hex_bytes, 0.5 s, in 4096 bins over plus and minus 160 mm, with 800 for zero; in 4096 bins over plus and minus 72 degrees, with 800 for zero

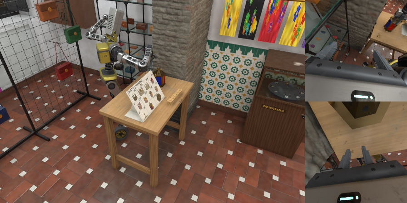R -34 1059 2074, 0 100 0, -47 0 -88, 34. L -386 816 2546, 76 63 -15, -26 9 -96, 110. Base. Camera 1223, 0 59 81, 100 1 0

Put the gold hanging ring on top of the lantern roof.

63566393B8037FF5C1B1F800800800800800800000800800800
